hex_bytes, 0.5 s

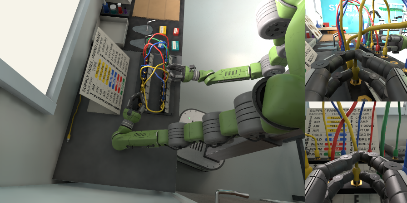R 110 903 567, -99 -8 10, 11 -2 99, 0, tips 19 0 144, 18 8 148, -18 11 145, -18 -11 145. L -37 901 406, 38 -5 92, 92 3 -38, 0, tips 19 3 146, 18 -6 147, -18 -11 146, -18 11 145. Base. Camera 1776, 3 92 39, 100 -3 0

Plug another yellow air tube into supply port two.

809804810800800800FFF8017E681680080680D80080F8128007F281380F7ED7FA800800800FF87F981481A8007FB81A8007F781180080D80D800800800
